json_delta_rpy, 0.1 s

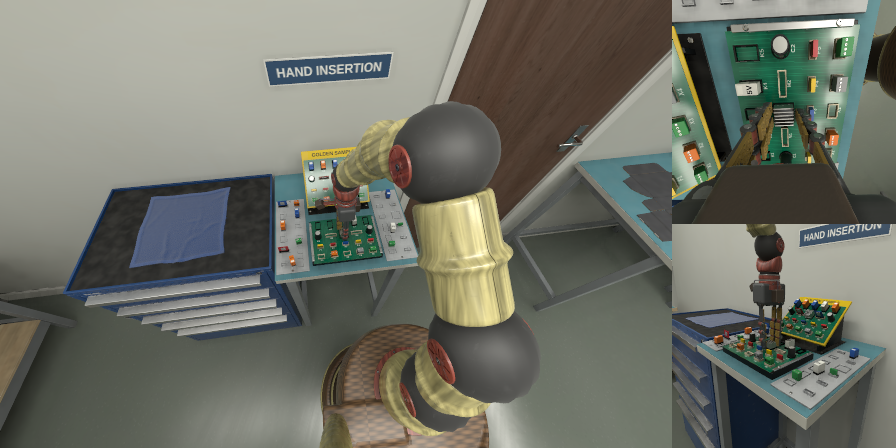R 524 121 48, 0 0 -100, -100 -6 0, 37. Camera 48 188 821, 55 -4 -84, -8 -100 0

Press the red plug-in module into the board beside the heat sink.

{"arm": {"position": {"x": 0.0, "y": -0.1, "z": 0.0}, "grip": 0.34}}
